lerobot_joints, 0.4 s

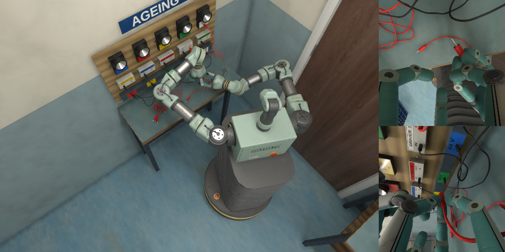R joints 86 11 -103 113 9 -60 -49, 519 194 960, 62 77 -15, -33 8 -94, 7, tips 0 -10 147, 11 8 147, -9 6 147. L joints 100 44 -81 102 -127 130 -34, 484 229 977, 1 -1 -100, 67 -74 1, 29, tips 0 22 132, 20 -11 133, -20 -11 132. Torso joints 265. Base. Camera -474 415 2298, 45 -5 -89, -18 -98 -3
{"right_j1.pos": 85.6, "right_j2.pos": 11.4, "right_j3.pos": -103.1, "right_j4.pos": 113.4, "right_j5.pos": 8.5, "right_j6.pos": -60.3, "right_j7.pos": -48.6, "right_grip.pos": 5, "right_thumb_x.pos": 0.0, "right_thumb_y.pos": -10.0, "right_thumb_z.pos": 146.8, "right_index_x.pos": 10.7, "right_index_y.pos": 7.9, "right_index_z.pos": 147.1, "right_middle_x.pos": -9.4, "right_middle_y.pos": 5.7, "right_middle_z.pos": 146.7, "left_j1.pos": 99.9, "left_j2.pos": 43.7, "left_j3.pos": -80.9, "left_j4.pos": 102.3, "left_j5.pos": -126.7, "left_j6.pos": 129.9, "left_j7.pos": -34.4, "left_grip.pos": 20, "left_thumb_x.pos": 0.0, "left_thumb_y.pos": 22.2, "left_thumb_z.pos": 132.4, "left_index_x.pos": 20.0, "left_index_y.pos": -11.3, "left_index_z.pos": 132.5, "left_middle_x.pos": -19.5, "left_middle_y.pos": -11.2, "left_middle_z.pos": 132.4, "t1.pos": 265.0, "forward.pos": 0.0, "left.pos": 0.0, "turn_left.pos": 0.0}

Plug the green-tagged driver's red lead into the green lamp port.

{"right_j1.pos": 85.6, "right_j2.pos": 11.4, "right_j3.pos": -103.2, "right_j4.pos": 113.2, "right_j5.pos": 8.5, "right_j6.pos": -60.1, "right_j7.pos": -48.7, "right_grip.pos": 0, "right_thumb_x.pos": 0.0, "right_thumb_y.pos": -3.0, "right_thumb_z.pos": 142.8, "right_index_x.pos": 1.7, "right_index_y.pos": 0.9, "right_index_z.pos": 142.1, "right_middle_x.pos": -0.4, "right_middle_y.pos": 0.7, "right_middle_z.pos": 141.7, "left_j1.pos": 89.6, "left_j2.pos": 46.7, "left_j3.pos": -73.7, "left_j4.pos": 103.8, "left_j5.pos": -135.9, "left_j6.pos": 133.4, "left_j7.pos": 9.7, "left_grip.pos": 21, "left_thumb_x.pos": 0.0, "left_thumb_y.pos": 22.6, "left_thumb_z.pos": 132.6, "left_index_x.pos": 20.2, "left_index_y.pos": -11.3, "left_index_z.pos": 132.4, "left_middle_x.pos": -20.0, "left_middle_y.pos": -12.0, "left_middle_z.pos": 132.6, "t1.pos": 267.0, "forward.pos": 0.0, "left.pos": 0.0, "turn_left.pos": 0.0}
